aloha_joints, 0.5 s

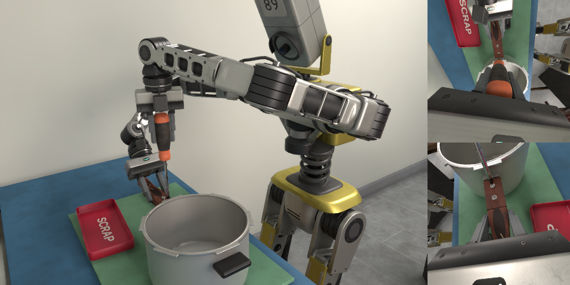R joints 96 51 -116 95 -41 47 -75, 458 -127 123, -3 70 -71, 100 3 -1, 40. L joints 111 -1 -87 64 -72 101 -42, 456 -53 321, 0 0 -100, -94 33 0, 35. Torso joints 463. Base. Camera 766 728 611, -47 -81 -35, -86 52 -3
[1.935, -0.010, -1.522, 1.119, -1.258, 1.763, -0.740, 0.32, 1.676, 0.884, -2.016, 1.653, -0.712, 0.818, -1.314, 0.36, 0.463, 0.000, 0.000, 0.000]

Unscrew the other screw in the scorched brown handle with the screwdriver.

[1.883, -0.014, -1.444, 1.120, -1.333, 1.811, -1.774, 0.23, 1.674, 0.888, -2.013, 1.655, -0.708, 0.818, -1.318, 0.27, 0.463, 0.000, 0.000, 0.000]
